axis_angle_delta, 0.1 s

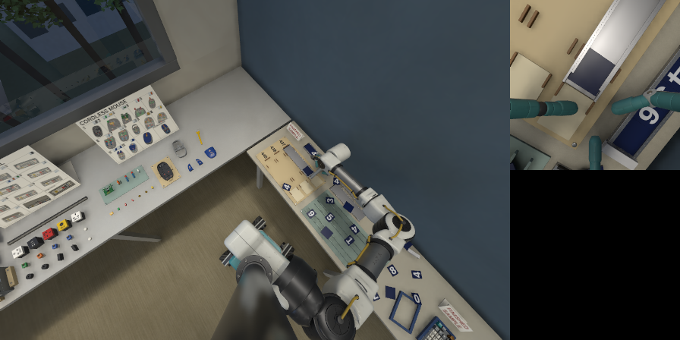R 572 66 21, 1 9 -100, 99 -10 0, 44, tips 0 -29 169, 24 14 169, -24 14 170. Base. Camera 21 34 1143, 26 25 -93, 69 -72 0

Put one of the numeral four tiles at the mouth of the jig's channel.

position: 1.1 -2.7 -0.2; rotation: -0.18 -0.01 0.98 25.4; gripper: 4.0; thumb: 0.0 0.2 -0.1; index: -0.2 -0.1 -0.1; middle: 0.2 -0.1 -0.1
base: 0.0 0.0 0.0
